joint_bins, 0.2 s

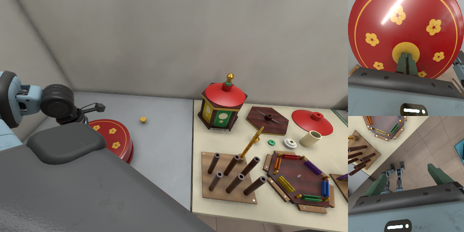R joints 131 64 -85 123 -73 102 -119, 389 -290 282, 1 1 -100, 0 -100 -1, 110. L joints 81 113 -81 138 82 -66 1, 233 466 90, 0 0 -100, -46 -89 -1, 5. Torso joints 430. Base. Head 34 46. Camera 168 45 541, 57 39 -72, 56 -83 0

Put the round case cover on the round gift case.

128 128 128 128 128 128 128 255 126 126 125 127 124 131 131 0 128 128 128 128 128 128
